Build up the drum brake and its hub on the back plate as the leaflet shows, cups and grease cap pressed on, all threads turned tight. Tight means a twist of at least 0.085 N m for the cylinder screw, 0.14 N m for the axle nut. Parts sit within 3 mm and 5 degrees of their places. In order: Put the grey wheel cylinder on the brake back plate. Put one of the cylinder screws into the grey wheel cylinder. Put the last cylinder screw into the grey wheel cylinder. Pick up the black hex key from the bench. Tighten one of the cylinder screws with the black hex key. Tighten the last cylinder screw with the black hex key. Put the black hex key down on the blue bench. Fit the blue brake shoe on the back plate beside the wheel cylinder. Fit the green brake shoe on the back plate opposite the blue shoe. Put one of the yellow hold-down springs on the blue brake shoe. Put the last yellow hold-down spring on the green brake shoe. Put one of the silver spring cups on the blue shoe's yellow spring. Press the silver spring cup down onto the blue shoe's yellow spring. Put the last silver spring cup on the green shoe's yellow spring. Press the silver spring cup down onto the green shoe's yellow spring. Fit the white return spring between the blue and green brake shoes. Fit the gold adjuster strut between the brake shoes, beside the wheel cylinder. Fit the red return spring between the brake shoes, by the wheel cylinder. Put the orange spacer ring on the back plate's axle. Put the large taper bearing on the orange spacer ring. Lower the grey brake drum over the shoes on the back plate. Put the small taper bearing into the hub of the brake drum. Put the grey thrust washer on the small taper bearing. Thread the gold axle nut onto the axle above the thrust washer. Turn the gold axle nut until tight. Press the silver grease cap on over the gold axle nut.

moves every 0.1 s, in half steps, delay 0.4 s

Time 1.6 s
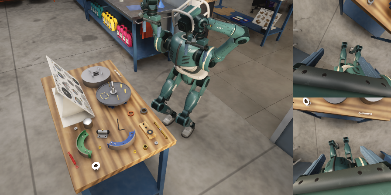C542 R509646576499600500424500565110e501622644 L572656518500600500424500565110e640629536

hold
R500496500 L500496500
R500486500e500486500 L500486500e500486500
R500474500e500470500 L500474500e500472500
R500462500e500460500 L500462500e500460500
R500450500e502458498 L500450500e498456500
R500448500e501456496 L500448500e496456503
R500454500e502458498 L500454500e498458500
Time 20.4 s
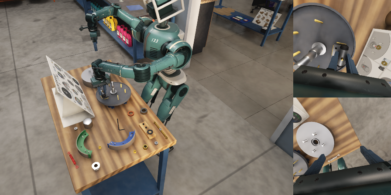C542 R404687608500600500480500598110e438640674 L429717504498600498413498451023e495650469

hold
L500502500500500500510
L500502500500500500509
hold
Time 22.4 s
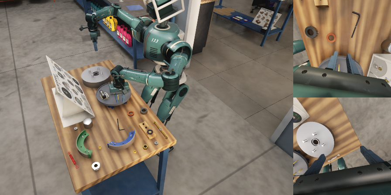C542 R404687608500600500480500598110e438640674 L463712478498600500403498474028e529648448

L585518434500520498500
L571522444502518500500
L550524460500510500500
L528520477500504498500
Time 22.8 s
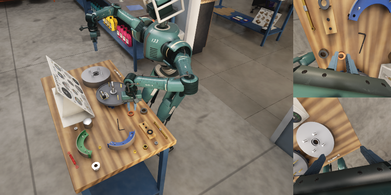C542 R404687608500600500480500598110e438640674 L482715463499600499401499487024e552650445

L512510490500502498500
hold
hold
hold
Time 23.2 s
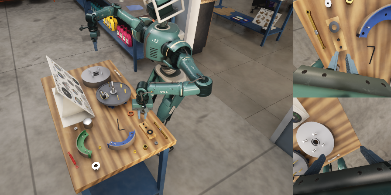C542 R404686608500600500480500598110e438640674 L496719453499600500400499497024e570654447

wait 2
L498524500
L498546500
L500552500
L500540500
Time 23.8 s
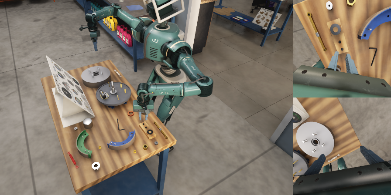C542 R404687608500600500480500598110e438640674 L497720452500600500400500498024e571655448

L500524502
L500508500
hold
L500498500500500500477
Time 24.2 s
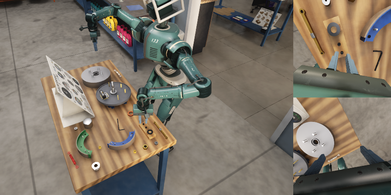C542 R404687608500600500480500598110e438640674 L496729452500600500400500498024e570656447

hold
L500500500
hold
hold
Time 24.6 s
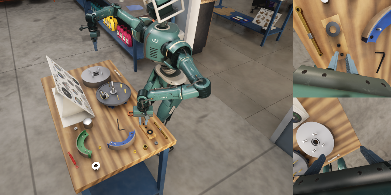C542 R404687608500600500480500598110e438640674 L496731452500600500400500498024e569657447

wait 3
L498476500500502500500
L493450505500508500500
L474438523500518500500e477480496
L451440545500530500500e452472491
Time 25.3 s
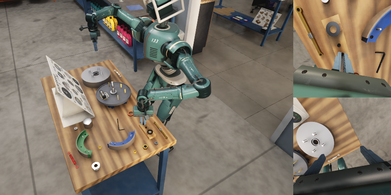C542 R404687608500600500480500598110e438640674 L496731452500600500400500498008e569657447

L434454559498538500500
L424470565498542500500
L423480567500540500500
L421484569502536500500
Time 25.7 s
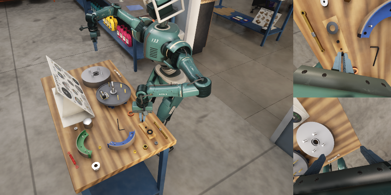C542 R404686608500600500480500598110e438640674 L494722454500600500400500505008e568655447

L420486572502534500500e398484511
L421488569500532502500e404484518
L420488572500534502500e401486526
L421490569500534502500e403490534
